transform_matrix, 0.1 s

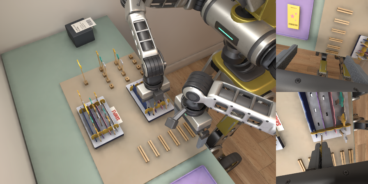R 412 9 111, 0 0 -100, -100 1 0, 3. L 404 207 221, 0 0 -100, -2 -100 0, 110. Base. Camera 684 481 920, -24 -55 -80, -88 47 -6
right matrix: -0.011 -1.000 -0.001 0.412 -1.000 0.011 0.005 0.009 -0.005 0.001 -1.000 0.111; gripper: 0.003
left matrix: 1.000 -0.017 0.003 0.404 -0.017 -1.000 -0.002 0.207 0.003 0.002 -1.000 0.221; gripper: 0.110
base: 0.000 0.000 0.000

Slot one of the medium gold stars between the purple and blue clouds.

right matrix: -0.012 -1.000 -0.001 0.414 -1.000 0.012 0.004 0.008 -0.004 0.001 -1.000 0.107; gripper: 0.000
